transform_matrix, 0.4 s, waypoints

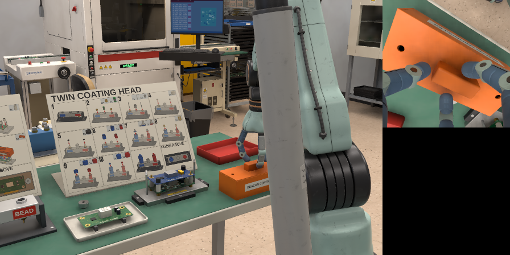R 302 -267 944, 0 0 -100, 24 97 0, 42, tips 0 -29 146, 25 15 146, -25 15 147. Base. Camera -362 715 1394, 66 -70 -29, -73 -69 0
matrix: -0.970 0.241 -0.004 0.302 0.241 0.970 0.000 -0.267 0.004 -0.001 -1.000 0.944; gripper: 0.042; thumb: 0.000 -0.029 0.146; index: 0.025 0.015 0.146; middle: -0.025 0.015 0.147
base: 0.000 0.000 0.000

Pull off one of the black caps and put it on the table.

matrix: -0.941 0.338 0.000 0.331 0.338 0.941 -0.002 -0.216 0.000 -0.002 -1.000 0.994
